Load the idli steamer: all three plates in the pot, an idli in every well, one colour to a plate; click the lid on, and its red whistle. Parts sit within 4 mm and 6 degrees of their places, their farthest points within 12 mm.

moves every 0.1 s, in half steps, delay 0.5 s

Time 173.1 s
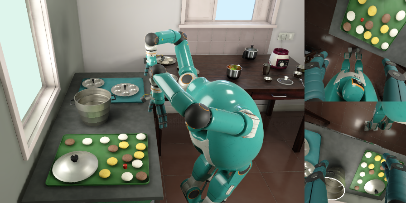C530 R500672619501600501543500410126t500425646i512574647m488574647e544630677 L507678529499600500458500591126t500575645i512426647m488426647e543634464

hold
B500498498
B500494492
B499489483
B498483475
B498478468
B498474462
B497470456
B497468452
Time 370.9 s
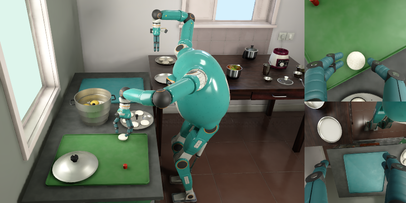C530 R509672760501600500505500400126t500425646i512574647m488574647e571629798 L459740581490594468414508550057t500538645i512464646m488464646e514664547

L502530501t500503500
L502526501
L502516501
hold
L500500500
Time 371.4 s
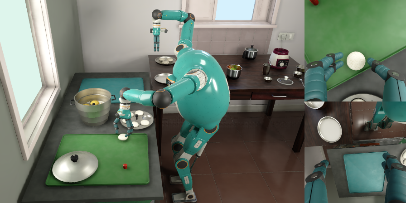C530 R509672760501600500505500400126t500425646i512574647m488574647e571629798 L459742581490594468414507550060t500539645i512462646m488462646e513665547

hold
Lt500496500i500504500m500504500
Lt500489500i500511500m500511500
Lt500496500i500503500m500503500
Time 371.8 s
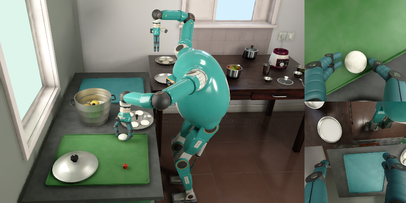C530 R509672760501600500505500400126t500425646i512574647m488574647e571629798 L459746581490594468414507550064t500541645i512460646m488460646e513667548

Lt500498500i500502500m500502500
Lt500496500i500505500m500505500
Li500503500m500503500
Lt500496499m500503500
Lt500496499i500502500m500503500
L500498500m500504500
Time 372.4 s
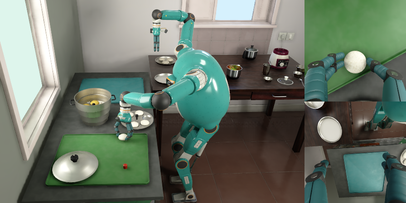C530 R509672760501600500505500400126t500425646i512574647m488574647e571629798 L459746581490594468414507550053t500535645i512465646m488465646e513667548

L500484503500498500500
L504468508
L514454525500496500500
L527446545500492500500
L538456566500490500500e479480519
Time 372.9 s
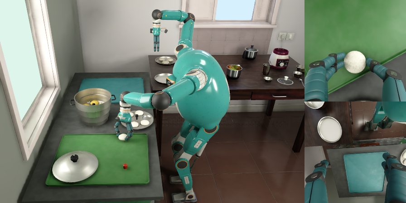C530 R509672760501600500505500400126t500425646i512574647m488574647e571629798 L459746581490594468414507550047t500532645i512469646m488467647e513667548

L546472579498488499500
L551486585498486499500
L555496588500486500500
L553502586500486500500
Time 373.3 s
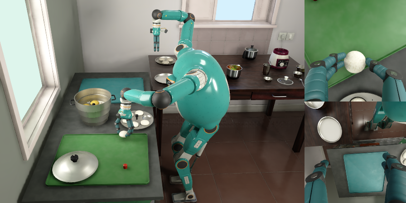C530 R509672760501600500505500400126t500425646i512574647m488574647e571629798 L461738585490594468412507548046t500532645i512470646m488467647e512663548

L552504588501486498500
L552506588501486498500e447512565
L553506586500486500500e449512572
L549506581500486500500e455514574
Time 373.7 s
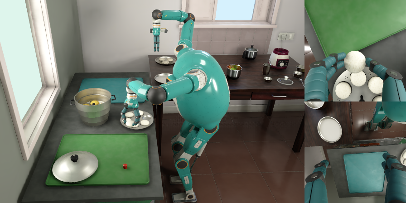C530 R509672760501600500505500400126t500425646i512574647m488574647e571629798 L472733603493594467408507539046t500532645i512470646m488467647e504663556

L542504571501488498500e464500568
L531504553501492498500e474486555
L519502534500494500500e484488538
L511500516e493496517
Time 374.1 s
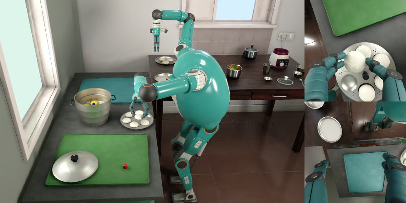C530 R509672760501600500505500400126t500425646i512574647m488574647e571629797 L484734622497594466405508529046t500532645i512470646m488467647e492666570

hold
hold
hold
L498512499
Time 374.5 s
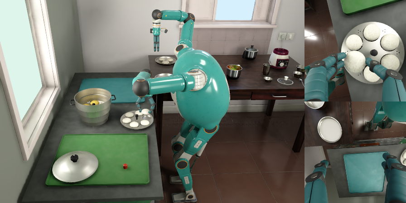C530 R509672760501600500505500400126t500425646i512574647m488574647e571629798 L492735636499594466403508522046t500532645i512470646m488467647e486665583

L498526499m500505499
L500538497
L500542497
L501536498
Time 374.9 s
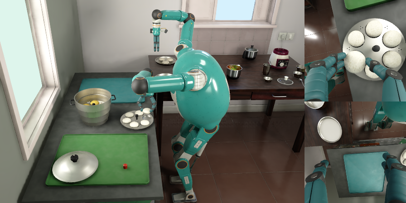C530 R509672760501600500505500400126t500425646i512574647m488574647e571629797 L493735637500594466403508521046t500532645i512470646m488467647e486665584

L500526500
L500514500
L500504500
hold
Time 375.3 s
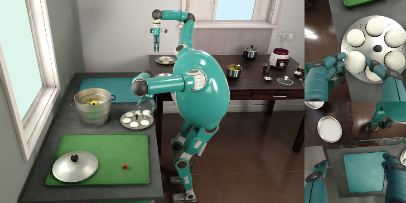C530 R509672760501600500505500400126t500425646i512574647m488574647e571629798 L493741636500594466403508521046t500532645i512470646m488467647e485670584

hold
L500502500501500498500t500499500m500502500
Lt500501500m500501500
Lt500502500i500498500m500499500
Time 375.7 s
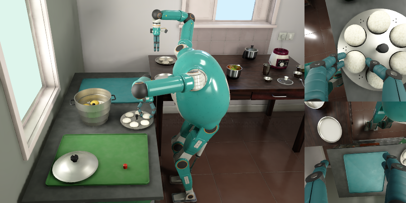C530 R509672760501600500505500400126t500425646i512574647m488574647e571629797 L493746636500594466403507521046t500532645i512470646m488467647e485672584

Lt500503500i500497500m500497500
Lt500504500i500495500m500496500
hold
Lt500504500m500499500
Li500499500
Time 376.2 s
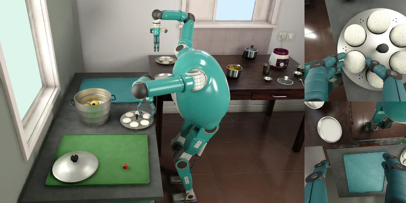C530 R509672760501600500505500400126t500425646i512574647m488574647e571629797 L493746637500594467403507521047t500533645i512470646m488466647e485672584

L500494497500502500500t500503501
L497480498501504498500t500503501
L494470498504510498500t500501501i500498500
L490470497507516498500
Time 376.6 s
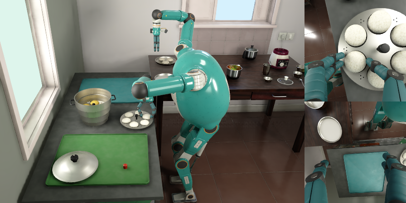C530 R509672760501600500505500400126t500425646i512574647m488574647e571629798 L493746637500594467403507521053t500535645i512466646m488463647e485672584

L485476494508522496500t500499500
L483482493509530494500
L480486493512532494500
L480490493512530494500
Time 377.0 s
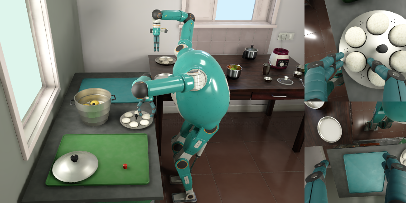C530 R509672760501600500505500400126t500425646i512574647m488574647e571629797 L492742636499595468404508525057t500538645i512465646m488463647e486670582

L482494491512530494500
L480496493514532495500
L479496492514532495500e520490470
L479496492511532496500
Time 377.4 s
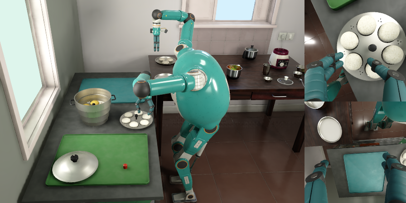C530 R509672760501600500505500400126t500425646i512574647m488574647e571629797 L489738635497597476411509546057t500537645i512464646m488463647e489667576

L479496492511532496500
L480496493512532494500
L482496494512530494500
L483496493511526496500
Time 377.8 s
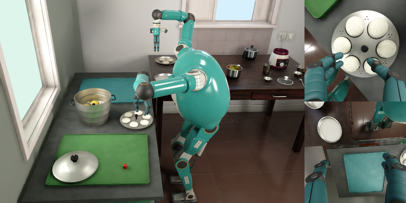C530 R509672760501600500505500400126t500425646i512574647m488574647e571629797 L484736634496599486425507566057t500537645i512464646m488463647e493665568

L486498495510522497500
L490498497507516498500
L494500498503508500500
L498500499
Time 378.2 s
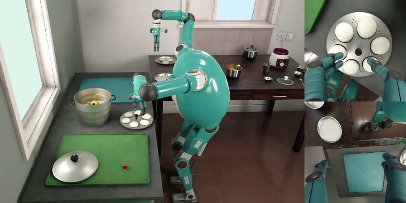C530 R509672760501600500505500400126t500425646i512574647m488574647e571629797 L480735632498600495443503582057t500537645i512464646m488463647e497665563

hold
hold
L497514500t500492500i500508501m500509500
L494528501t500488500i500512501m500512500
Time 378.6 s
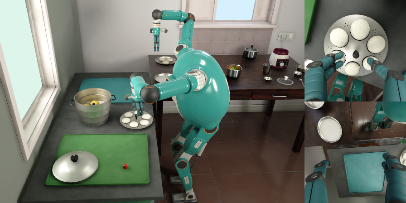C530 R509672760501600500505500400126t500425646i512574647m488574647e571629797 L477735632499600500454500589057t500537645i512464646m488463647e499665560

L494534501t500488500i500512500m500512500
L497528500t500497499i500502499m500503499
L500518500t500496499i500503499m500504499
Lt500499500
Lt500496500i500504500m500504500
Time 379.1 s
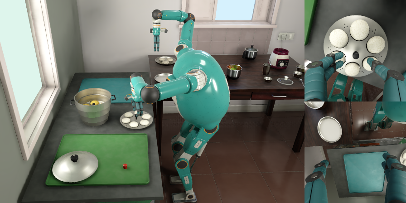C530 R509672760501600500505500400126t500425646i512574647m488574647e571629797 L477737632499600500454500589050t500534646i512467647m488466647e499667561

hold
hold
Lt500496500i500504500m500504500
Li500504500m500504500
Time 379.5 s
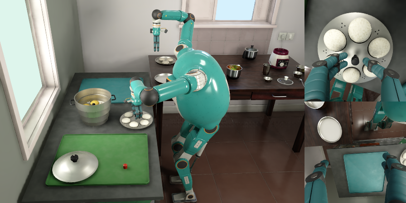C530 R509672760501600500505500400126t500425646i512574647m488574647e571629797 L476742632499600500454500589035t500526645i512474646m488474646e498669561

Lt500496500i500504500m500504500
Lt500496500i500504500m500504500
Lt500496500i500504500m500504500
Lt500496500i500504500m500504500
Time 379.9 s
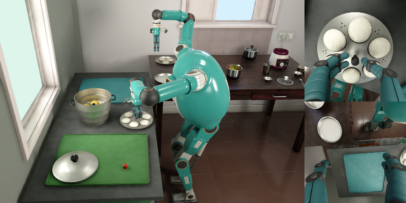C530 R509672760501600500505500400126t500425646i512574647m488574647e571629797 L476742632499600500454500589027t500523645i512478646m488478646e498669561

Lt500496500i500504500m500504500
Lt500501500i500504500m500504500
Li500504500m500505500
Li500504500m500499500
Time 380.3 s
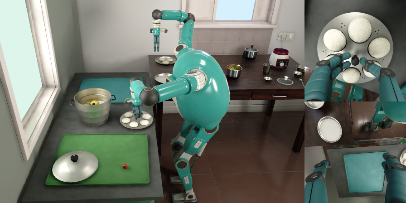C530 R509672760501600500505500400126t500425646i512574647m488574647e571629797 L476742632499600500454500589018t500518645i512482646m488483646e498669561

Li500504500m500499500
Li500504500
Lt500496499i500503499m500504499
Lt500489496i500508497m500510497
Lt500486495i500509496m500512496
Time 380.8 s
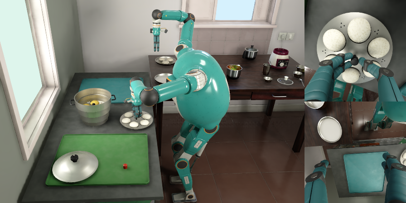C530 R509672760501600500505500400126t500425646i512574647m488574647e571629797 L476742632499600500454500589014t500518645i512488646m488486647e498669561

L500498500t500486494i500510495
L500484497t500484493i500512494m500512495
L497466490t500482491i500513493m500514493
L490448473t500480490i500515493m500517492
L485436454t500478488i500517492m500519491
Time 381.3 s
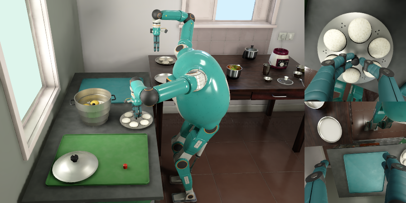C530 R509672760501600500505500400126t500425646i512574647m488574647e571629797 L476742632499600500454500589009t500516645i512490646m488488646e498669561

L480434436500498497500t500475487i500518491m500521490e543454462
L477438423
L473442418500498500500t500475487i500519491
L473446415m500522489
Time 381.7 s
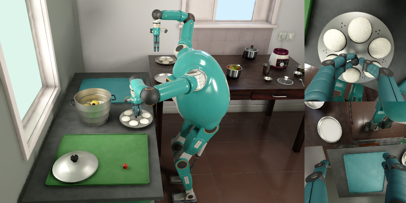C530 R509672760501600500505500400126t500425646i512574647m488574647e571629797 L476736629499600500454500589007t500515644i512492645m488489646e501666559

L473450415500498500500
L473452413498496499500
L473454413
L473452413500498500500
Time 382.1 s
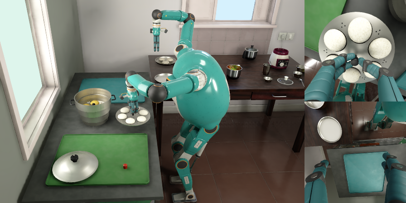C530 R509672760501600500505500400126t500425646i512574647m488574647e571629797 L471722613500600500453500588007t500514644i512492645m488489646e511657550

L473452413500498500500e528482489
L473452413499498502500e522482494
L471452414499498502500
L473454415500498500500
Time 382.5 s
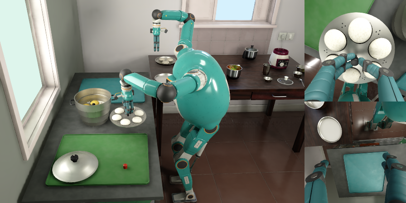C530 R509672760501600500505500400126t500425646i512574647m488574647e571629797 L464712594500600500451500587007t500514644i512492646m488489646e521654544

L476458422498496499500
L478460432
L484470448
L489482467
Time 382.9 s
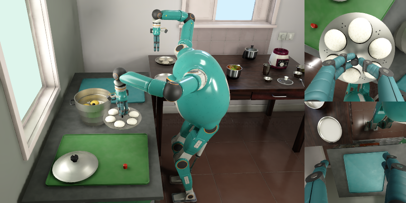C530 R509672760501600500505500400126t500425646i512574647m488574647e571629798 L458701574500600501450499587007t500514644i512492646m488489646e526650542

L494490485
hold
hold
L502498501
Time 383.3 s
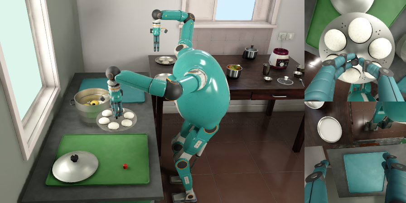C530 R509672760501600500505500400126t500425646i512574647m488574647e571629798 L453693559500600500448500586006t500514644i512492646m488489646e525650543

B500500499
B499502494
B497506485
B496510475
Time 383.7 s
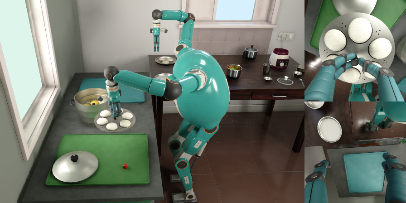C530 R509672760501600500505500400126t500425646i512574647m488574647e571629798 L453692557500600500448500586006t500514644i512492646m488489646e525650543

B494514465
B493518455
B491521446
B490524439
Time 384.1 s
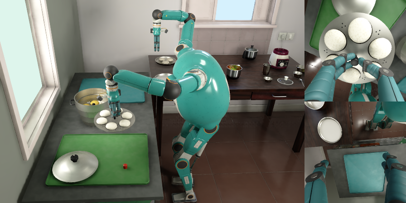C530 R511672761501600500503500400126t500425646i512574647m488574647e574629797 L451692559500600500450500587006t500514644i512492646m488489646e523650543

L501498498 B490526434
B489528428
B489529425
Lt500476487m500523488 B489531422
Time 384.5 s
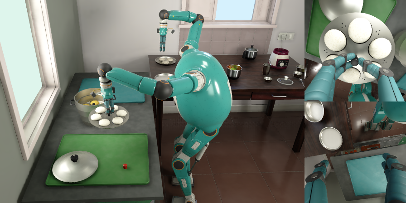C530 R527672761501600500489500401126t500425646i512574647m488574647e594629788 L440692569500600500462500593006t500514644i512492646m488489646e509650544

B488531423
B488531423
B489529425
B490528428
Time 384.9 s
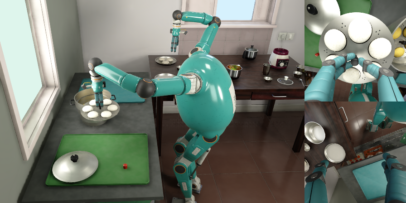C530 R552672756501600500468500405126t500425646i512574647m488574647e624629768 L425692588500600500483500599006t500514644i512492646m488489646e487650549

B490525435
B491523441
B492520448
B493517456
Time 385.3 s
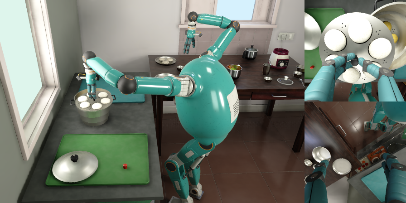C530 R578672745501600500446500416126t500425646i512574647m488574647e650629740 L415692611500600500507500600006t500514644i512492646m488489646e466650559

B494513466
B496509476
B498505486
hold
